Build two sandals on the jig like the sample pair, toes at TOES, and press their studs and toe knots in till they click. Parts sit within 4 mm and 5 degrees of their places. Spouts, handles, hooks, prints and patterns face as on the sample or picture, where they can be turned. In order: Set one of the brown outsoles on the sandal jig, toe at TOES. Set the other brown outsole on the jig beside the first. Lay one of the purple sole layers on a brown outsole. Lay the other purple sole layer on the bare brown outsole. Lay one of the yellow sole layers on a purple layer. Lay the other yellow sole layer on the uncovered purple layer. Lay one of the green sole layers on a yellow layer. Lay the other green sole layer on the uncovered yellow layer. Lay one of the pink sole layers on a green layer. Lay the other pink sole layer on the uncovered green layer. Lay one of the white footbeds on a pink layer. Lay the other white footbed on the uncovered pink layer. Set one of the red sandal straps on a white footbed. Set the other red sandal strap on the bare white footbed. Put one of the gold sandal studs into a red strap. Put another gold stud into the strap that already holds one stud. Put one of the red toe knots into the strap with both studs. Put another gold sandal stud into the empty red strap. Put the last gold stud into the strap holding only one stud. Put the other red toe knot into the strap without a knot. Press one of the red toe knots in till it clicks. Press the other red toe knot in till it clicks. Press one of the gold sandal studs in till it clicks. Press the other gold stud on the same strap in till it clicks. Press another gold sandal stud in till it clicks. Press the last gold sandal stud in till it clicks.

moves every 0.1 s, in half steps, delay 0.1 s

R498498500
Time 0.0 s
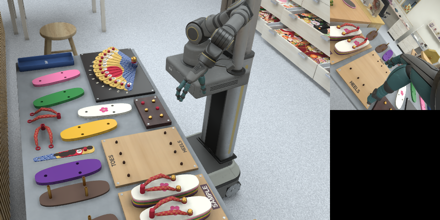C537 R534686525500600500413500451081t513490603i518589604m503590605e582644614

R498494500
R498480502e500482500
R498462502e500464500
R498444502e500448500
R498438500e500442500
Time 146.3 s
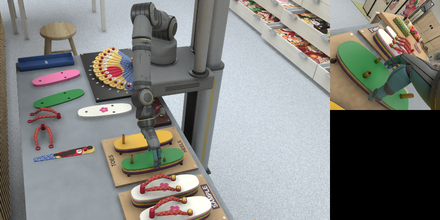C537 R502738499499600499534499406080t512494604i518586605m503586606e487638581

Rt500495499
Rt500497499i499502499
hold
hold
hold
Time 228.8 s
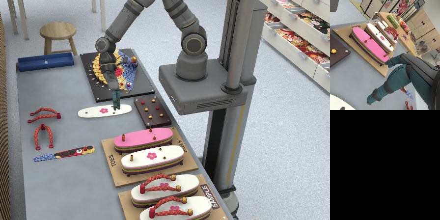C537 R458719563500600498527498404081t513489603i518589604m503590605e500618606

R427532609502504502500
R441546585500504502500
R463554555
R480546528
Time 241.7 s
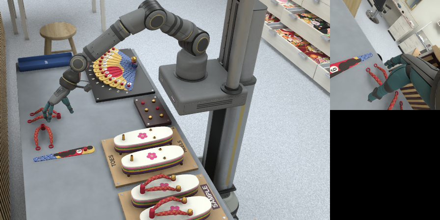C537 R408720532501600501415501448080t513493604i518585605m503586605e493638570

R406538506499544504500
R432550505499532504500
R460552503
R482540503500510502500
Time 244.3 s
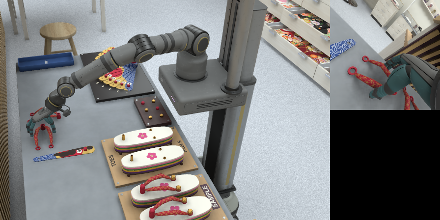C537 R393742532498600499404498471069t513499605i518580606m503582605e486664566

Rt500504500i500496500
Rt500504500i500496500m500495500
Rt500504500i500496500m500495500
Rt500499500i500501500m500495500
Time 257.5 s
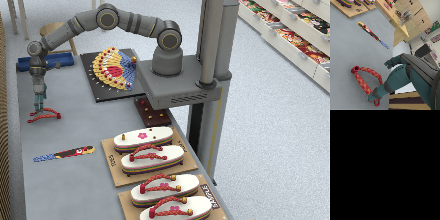C537 R386734564500600498507498400080t513493604i518586605m503586605e449654605

R500550500
R500530500
hold
hold
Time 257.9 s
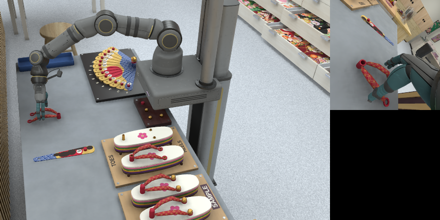C537 R386741564500600498507498400080t513493604i518586605m503586605e448658605

hold
hold
Rt500505500i500495500m500495500
hold
Rt500505500i500495500m500495500
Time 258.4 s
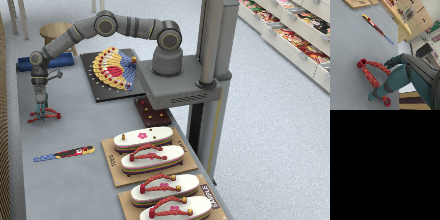C537 R386742564500600498507498400072t513497605i518581605m503582605e448658605

Rt500504500i500496500m500495500
Rt500505500i500495500m500495500
Rt500505500i500496500m500495500
Rt500505500i500496500m500495500
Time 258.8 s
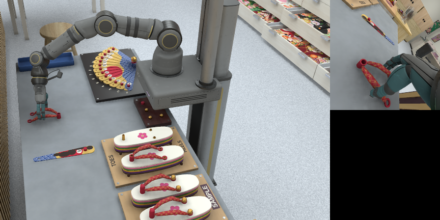C537 R386742564500600498507498400062t513502605i518576605m503577605e448658605

Rt500499500i500495500m501500500
Rm500501500
Rt500503500i501500500m500499500
Rt500510500i500499500m500497500
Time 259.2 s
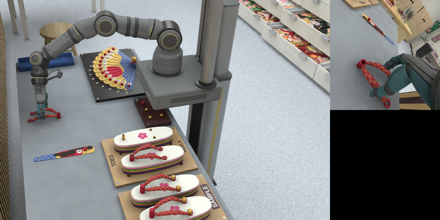C537 R386742564500600498507498400062t513500604i518573605m504577605e448658605

Rt500510500i500498500
R500490500i499496500
R500472500i500495500m500496500
R500444500
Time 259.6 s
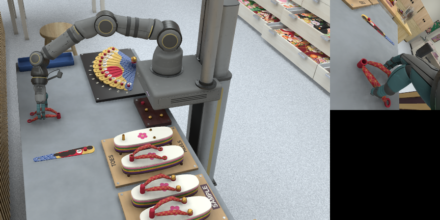C537 R386741564500600498507498400060t513503604i518574605m504577605e448657605

R500414502i500495500
R500394502500504500500
R501386504500514500500
R499398504500528500500
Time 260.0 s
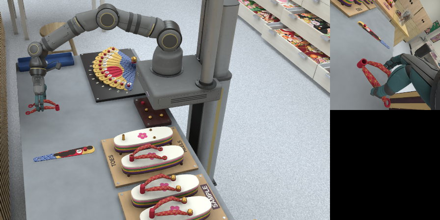C537 R386727564500600498505499400060t513503604i518574605m504577605e451648606

R499420506500540500500
R497444509500546500500
R498464511500550500500
R498478511500552500500
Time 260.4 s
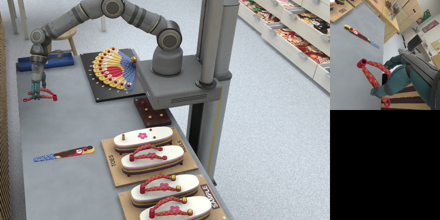C537 R386716565500600499483499401060t513503604i518574605m504577605e457637606

R498486511500554500500
R497492509500554500500
R497496509500552500500
R497498509500552500500e528470483
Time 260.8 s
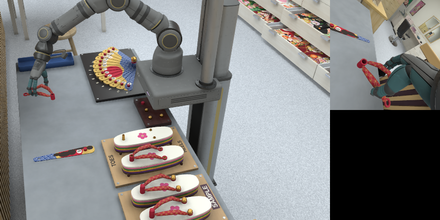C537 R385714566499600499456498410060t513503604i518574605m504577605e461630606

R497500509500552500500
R497498509500554500500
R497498509500554500500
R497498509500552500500
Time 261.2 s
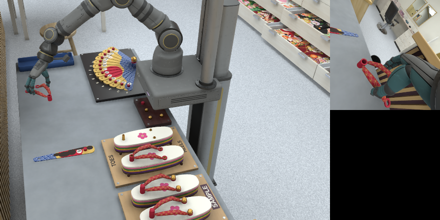C537 R385714567499600499432499426060t513503604i518574605m504577605e466626603

R497498509500552500500
R496498511500552500500
R496500511500554500500
R497500509500554500500
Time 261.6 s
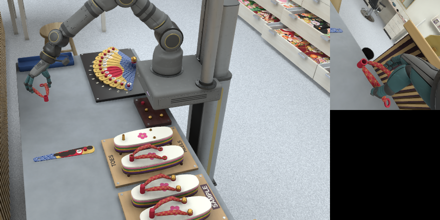C537 R384714569499600499415499448060t513503604i518574605m504577605e469624598

R497500509500554502500
R497498509500552502500
R497498509500552500500
R495498509500552500500
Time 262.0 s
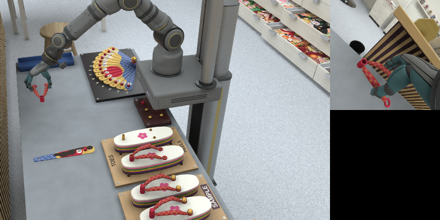C537 R384715570499600499403499474060t513503604i518574605m504577605e473624589

R495498509500554500500
R495498509500554502500
R495496507500554502500t501508500i499496500
R495496507500554502500
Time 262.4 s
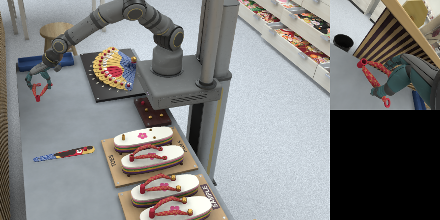C537 R384715571499600500400499502060t513503604i518574605m504577605e478629575

R495496507500554502500
R497496509502554500500
R497498509500552500500
R497498509500552500500
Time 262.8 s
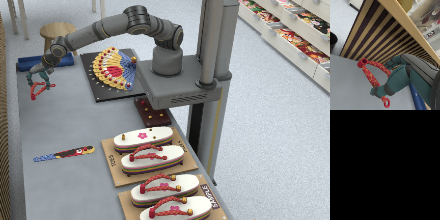C537 R383714572499600500405499530059t514503604i517574605m504576605e482639564

R495500509500552502500
R495500509500554502500
R495500509500554500500e493570473
R497500509500554500500e487562482
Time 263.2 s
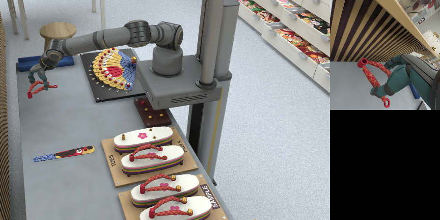C537 R383714574499600501417499556059t514503604i517574605m504576605e482649558

R497500509500554500500
R497500509500552500500
R496500511502552500500
R496502511500552500500t499507500
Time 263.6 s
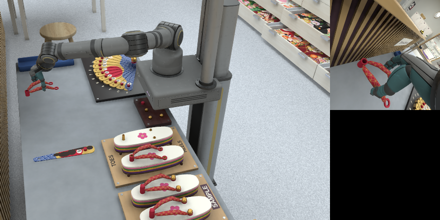C537 R382714575499600501436499577059t514503604i517574605m504576605e479657557

R496504511500554500500
R498506511500550500500
R497510509500544500500
R499510506500532500500
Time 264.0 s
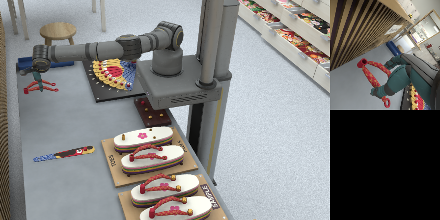C537 R382715576499600501459498591060t513503604i517574605m504576605e473662560

R499508504
hold
hold
hold
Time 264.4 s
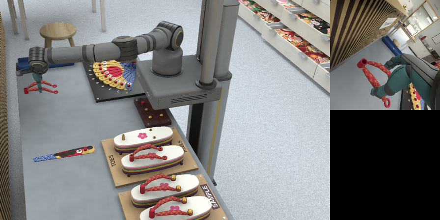C537 R382716576499600501467498594060t513503604i517574605m504576605e471663562

hold
B498502500
B494506500
B488512500
B481519500
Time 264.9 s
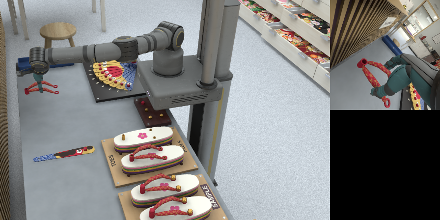C537 R384717575499600501466499594060t513503604i517574605m504576605e474663560

B474525500
B468531500
B463536500
B459541500
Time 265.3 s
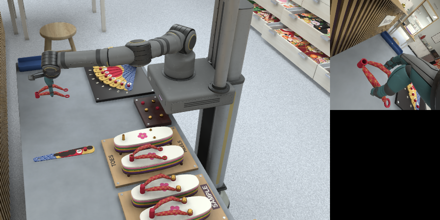C537 R400717568499600501466499594060t513503604i517574605m504576605e489663553

B455545500
B452549499
B449551499
B447552500
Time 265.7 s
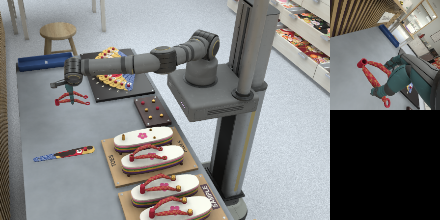C537 R421717557499600501466499594060t513503604i517574605m504576605e507663544

B446552500
B447552500
B449551500
B451549500
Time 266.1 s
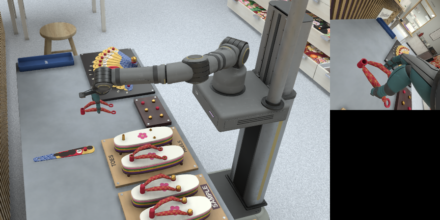C537 R451716542499600501466498594060t513503604i517574605m504576605e541663527

B454546500
B457542500
B462538500
B467533499
